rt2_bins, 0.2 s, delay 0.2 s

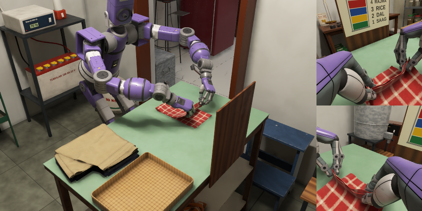R 676 -64 865, -8 47 -88, 94 34 10, 0, tips 17 40 125, 21 53 126, 5 53 126, -13 47 122. L 676 54 865, -7 -47 -88, -94 33 -10, 0, tips 15 -38 125, 21 -53 126, 2 -51 126, -12 -47 122. Base. Camera 1447 -1167 1766, -56 63 -54, 75 66 -2

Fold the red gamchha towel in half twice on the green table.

0 140 127 118 129 131 128 255 128 128 128 128 128 128 128 128 128 128 128 128 140 127 118 128 130 128 255 128 128 128 128 128 128 128 128 128 128 128 128 128 128 128
